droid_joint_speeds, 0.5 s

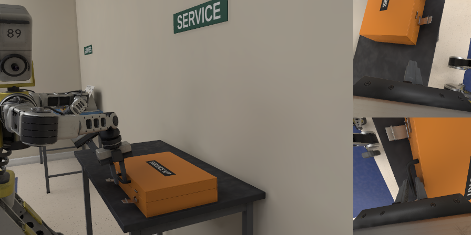R joints 91 84 -99 130 -101 78 -43, 347 -326 69, 16 0 -99, 99 0 16, 19. L joints 88 22 -100 133 -136 71 24, 334 -46 92, 43 -43 -79, -88 0 -48, 0. Torso joints 354. Base. Camera 64 -1391 450, 42 89 -16, 90 -43 -3

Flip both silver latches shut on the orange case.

[0.06, 0.19, 0.09, 0.12, 0.02, 0.04, -0.09, 0.88, -0.11, -0.40, -0.03, -0.19, -0.18, 0.19, 0.16, 1.00, 0.000, 0.000, 0.000, 0.000]
